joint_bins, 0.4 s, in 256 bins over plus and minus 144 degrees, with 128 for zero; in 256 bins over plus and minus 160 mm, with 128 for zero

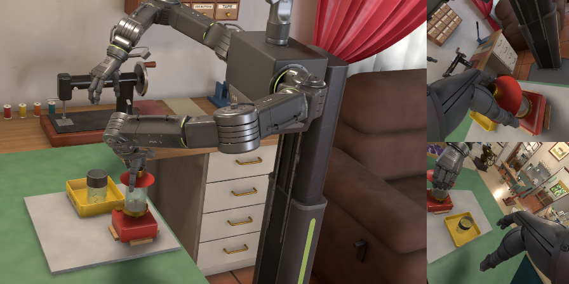R joints 117 67 -113 125 80 -53 33, 475 -202 1148, 0 0 -100, 87 50 0, 78, tips 13 -6 105, 20 85 105, 5 84 105, -8 34 55, -18 32 50. L joints 92 35 -108 88 131 -68 -88, 469 87 1032, 1 1 -100, 61 79 1, 80, tips 18 7 104, 15 -89 104, 1 -82 105, -12 -78 102, -24 -80 90. Torso joints 829. Base. Camera 906 1367 1793, -41 -81 -42, -91 40 11

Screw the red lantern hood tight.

127 128 129 128 128 127 128 247 128 128 128 128 128 128 128 128 128 128 128 128 128 128 128 130 125 125 126 130 124 120 204 123 128 128 128 128 128 129 129 128 129 127 128 128 128 128 127 128 128 128
